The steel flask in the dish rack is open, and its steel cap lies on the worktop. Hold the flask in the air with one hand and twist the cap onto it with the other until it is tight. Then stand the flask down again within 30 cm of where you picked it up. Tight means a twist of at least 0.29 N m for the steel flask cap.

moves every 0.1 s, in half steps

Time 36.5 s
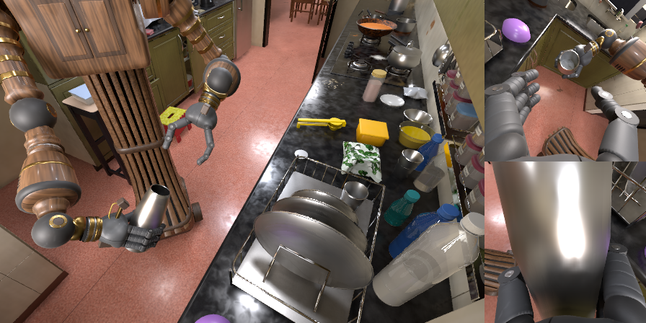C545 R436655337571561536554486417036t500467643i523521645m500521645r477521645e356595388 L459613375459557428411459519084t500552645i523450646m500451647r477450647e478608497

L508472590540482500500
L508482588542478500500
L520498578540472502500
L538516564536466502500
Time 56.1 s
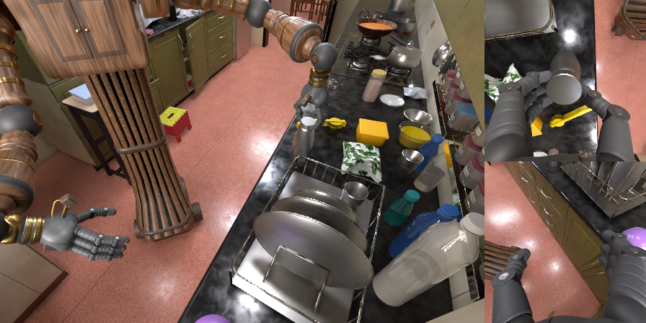C545 R417639327572560535553485417115t500432645i523565647m500565647r477565647e344599387 L561630431500600500426500567051t500533645i523472646m500464646r477474646e515559503

L498504500
hold
hold
L500504498
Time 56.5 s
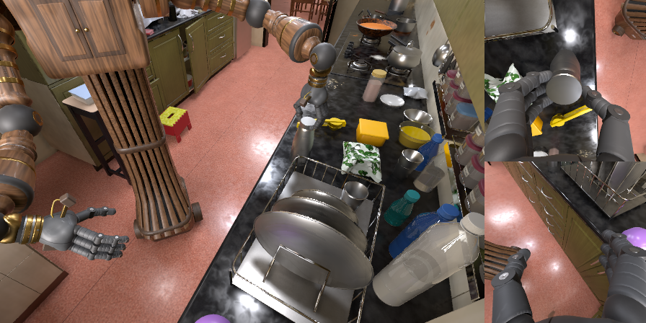C545 R417639327572560535553485417115t500432645i523565647m500565647r477565647e344599387 L561630432501600500426500567051t500533645i523472646m500464646r477474646e515560503

R500500500
L500498500
hold
hold
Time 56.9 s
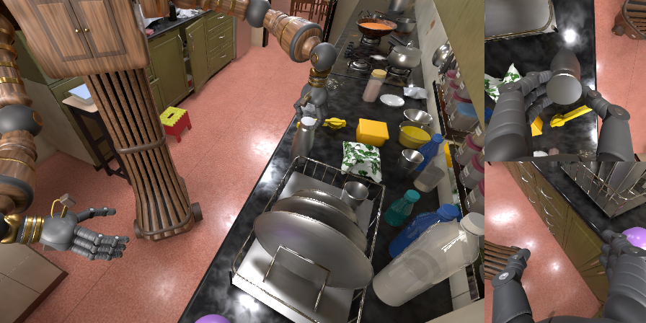C545 R417639327572560535553485417115t500432645i523565647m500565647r477565647e344599387 L561630431500600500426500567051t500533645i523472646m500464646r477474646e515559503

hold
hold
R500494502
L500498502
